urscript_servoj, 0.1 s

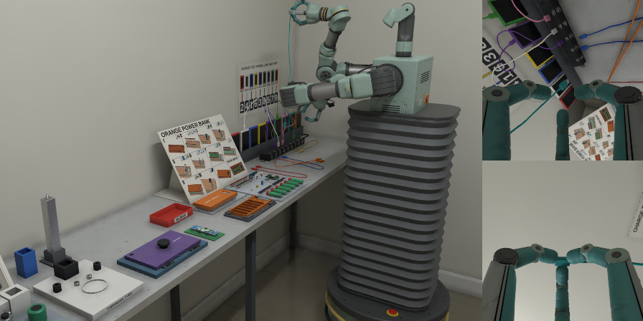R joints 85 -12 -26 114 40 -143 -74, 549 -29 705, 100 0 7, 6 50 -86, 15, tips 0 -16 133, 13 7 132, -14 7 132. L joints 78 7 -88 125 98 -153 168, 476 -30 239, 73 0 -68, -68 0 -73, 36, tips 0 26 133, 23 -13 133, -23 -13 133. Torso joints 385. Base. Camera -464 1968 679, 52 -80 -29, -84 -54 0
servoj([1.4805, -0.2181, -0.4571, 1.9935, 0.6982, -2.5007, -1.3001]) # right
rq_move(228) # right
set_thumb([0.000, -0.016, 0.133]) # right
set_index([0.013, 0.007, 0.132]) # right
set_middle([-0.014, 0.007, 0.132]) # right
servoj([1.3533, 0.1183, -1.5364, 2.1793, 1.7186, -2.6732, 2.9336]) # left
rq_move(190) # left
set_thumb([0.000, 0.026, 0.133]) # left
set_index([0.023, -0.013, 0.133]) # left
set_middle([-0.023, -0.013, 0.133]) # left
set_torso([0.385])
set_base([0.000, 0.000, 0.0000])

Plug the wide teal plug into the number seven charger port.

rq_move(254) # right
set_thumb([0.000, -0.006, 0.126]) # right
set_index([0.001, 0.001, 0.122]) # right
set_middle([-0.004, -0.002, 0.124]) # right
set_base([0.000, 0.000, 0.0003])
